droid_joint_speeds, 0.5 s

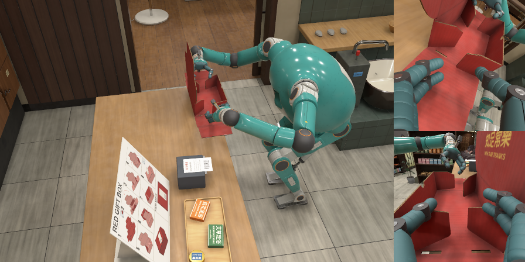R joints 61 52 2 103 126 -70 31, 521 -119 87, 1 100 -7, 100 0 9, 67, tips 0 -42 146, 12 42 147, -12 42 146. L joints 66 97 -22 113 -36 51 -123, 502 174 80, 15 -86 -48, -86 -35 36, 45, tips 0 32 146, 12 -31 147, -12 -31 147. Torso joints 235. Base. Camera 741 1617 1218, -8 -75 -65, -99 14 -4

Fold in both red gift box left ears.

[0.00, 0.00, 0.00, 0.00, 0.00, 0.00, 0.00, 0.47, 0.000, 0.000, 0.000, 0.000, 0.000, 0.000, 0.000, 0.000, 0.000, 1.17, -0.35, -0.57, 0.27, -1.55, 0.44, 2.25, 0.59, 0.000, 0.005, 0.000, 0.000, -0.004, 0.000, 0.000, -0.005, 0.000, 0.000, 0.000, 0.000, 0.000]
